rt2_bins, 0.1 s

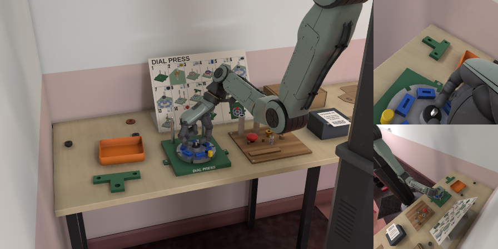R 554 92 832, -16 7 -98, 26 96 2, 11, tips 22 35 129, 23 76 131, 8 54 76, -13 51 67. Base. Camera -510 768 1588, 76 -46 -47, -52 -85 -1

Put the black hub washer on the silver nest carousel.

0 128 128 128 128 128 128 255 128 128 128 128 128 128 128 128 128 128 128 128 128 128 128
